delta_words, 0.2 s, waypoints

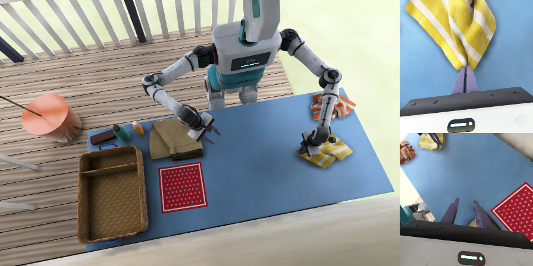R 45 1052 396, 46 88 -4, -61 28 -74, 44. L 555 1242 377, 6 100 0, 11 0 -99, 4. Base. Camera 1296, -3 93 37, 100 3 0

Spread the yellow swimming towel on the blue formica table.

R left 7 down 2 near 2 tipnear 1 ccw 4 L left 33 down 1 near 7 ccw 2 tipleft 2 close 4 B500500500
